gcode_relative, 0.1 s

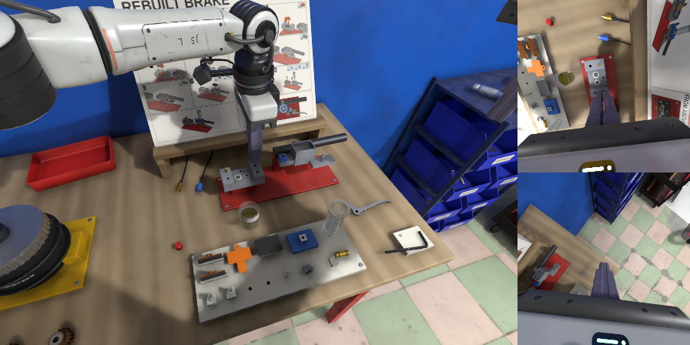R 448 -347 285, 18 -18 -97, -71 -70 0, 0. L 544 9 100, 0 0 -100, 96 28 0, 4. Base. Head 0 48. Camera 149 0 481, 67 0 -74, 0 -100 0

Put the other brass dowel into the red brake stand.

T2 G91 G1 X0.1 Y-0.4 Z-2.0 A-0.1 B0.0 C0.4 S0.3
